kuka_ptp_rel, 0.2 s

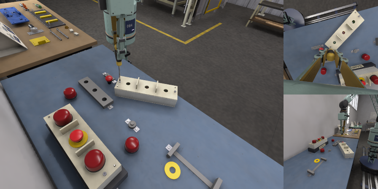R joints 41 40 93 0 47 71, 651 -549 238, 0 0 -100, 92 -38 0, 31. Torso joints 226. Base. Camera 1085 -895 569, -43 53 -74, 72 69 8

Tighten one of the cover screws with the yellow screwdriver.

PTP_REL {A1 0.02, A2 -0.03, A3 0.06, A4 0.05, A5 -0.01, A6 -17.87}
GRIP(20.5)
